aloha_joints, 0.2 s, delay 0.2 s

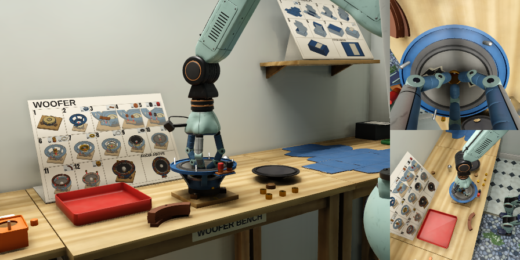R joints -16 36 101 -4 35 68, 474 144 82, 1 0 -100, 66 -75 0, 16, tips 0 -16 143, 14 7 143, -14 7 143. Torso joints 280. Base. Camera -349 746 321, 81 -57 -14, -58 -82 -3
[-0.284, 0.630, 1.762, -0.066, 0.617, 1.189, 0.11, 0.000, -0.016, 0.143, 0.014, 0.007, 0.143, -0.014, 0.007, 0.143, 0.280, 0.000, 0.000, 0.000]

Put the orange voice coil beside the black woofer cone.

[-0.284, 0.619, 1.763, -0.065, 0.628, 1.188, 0.01, 0.000, -0.013, 0.142, 0.005, 0.003, 0.139, -0.005, 0.002, 0.138, 0.280, 0.000, 0.000, 0.000]
